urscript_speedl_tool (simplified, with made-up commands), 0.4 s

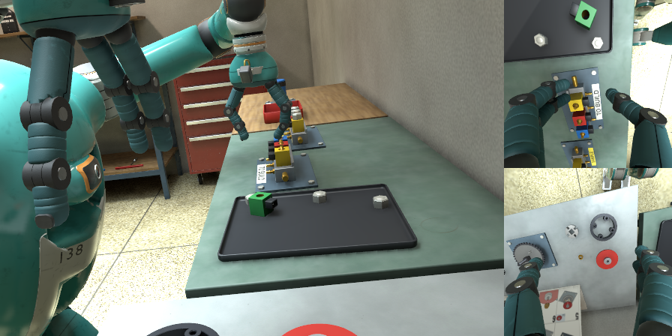R -112 79 313, 0 100 0, 18 0 98, 126, tips 0 -75 146, 12 74 147, -12 74 147. L -7 194 846, 0 100 0, -97 0 22, 50, tips 0 34 145, 12 -33 147, -12 -33 147. Base. Camera 317, -4 30 95, 99 13 0

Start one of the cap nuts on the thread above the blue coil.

right: speedl(in_tool([0.000, 0.000, 0.000, 0.00, 0.00, 0.00]), a=5)
right: rq_move(0)
right: set_thumb([0.000, 0.000, 0.000])
right: set_index([0.000, 0.000, 0.000])
right: set_middle([0.000, 0.000, 0.000])
left: speedl(in_tool([0.144, 0.036, 0.092, 0.01, -0.02, 0.49]), a=5)
left: rq_move(152)
left: set_thumb([0.000, 0.000, 0.000])
left: set_index([0.000, 0.000, 0.000])
left: set_middle([0.000, 0.000, 0.000])
set_base([0.000, 0.000, 0.000])
